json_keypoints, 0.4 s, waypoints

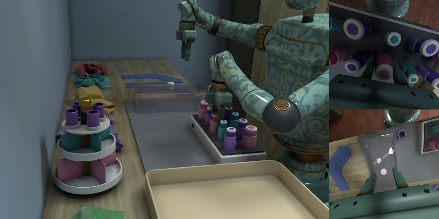R 426 -349 1023, 0 0 -100, 4 100 0, 45. L 431 34 873, 1 0 -100, 5 100 0, 43. Base. Camera 908 1019 1331, -26 -90 -36, -96 26 4
{"right": {"points": [425.3, -349.7, 1142.5, 424.3, -381.7, 1022.4, 426.8, -316.7, 1022.6]}, "left": {"points": [429.9, 34.3, 993.0, 432.5, 65.2, 872.9, 429.4, 2.5, 873.1]}, "base": [0.0, 0.0, 0.000]}

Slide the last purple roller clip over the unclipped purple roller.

{"right": {"points": [427.0, -349.6, 1141.8, 425.7, -381.7, 1021.7, 428.3, -316.7, 1021.9]}, "left": {"points": [431.3, 34.2, 992.1, 433.2, 70.5, 872.0, 429.6, -2.3, 872.1]}, "base": [0.1, 0.1, 0.000]}
